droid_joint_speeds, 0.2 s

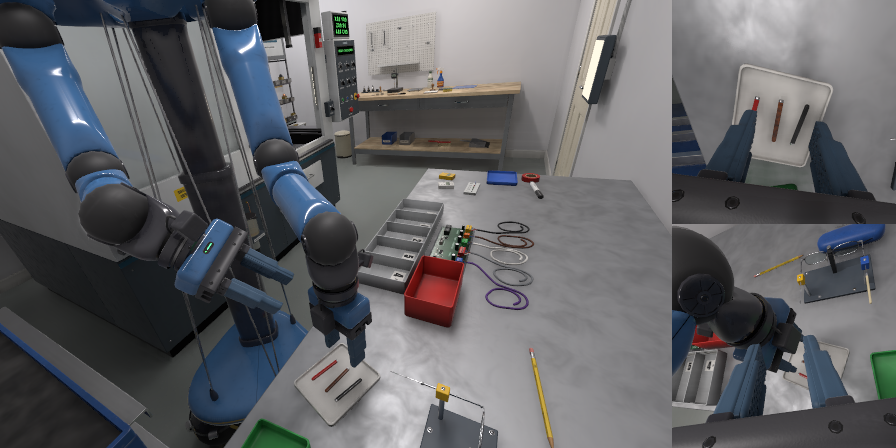R joints -30 36 63 40 -65 150, 608 236 239, 18 77 -61, 84 -44 -31, 36. L joints 12 28 62 0 -91 -67, 593 321 75, 0 0 -100, 83 56 0, 50. Torso joints 818. Camera 955 287 516, -87 11 -48, 18 98 -11

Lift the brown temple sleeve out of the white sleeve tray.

[0.00, 0.00, -0.01, 0.00, 0.00, 0.00, 0.61, 0.00, 0.02, -0.35, 0.00, 0.34, 0.00, 0.83, 0.000]
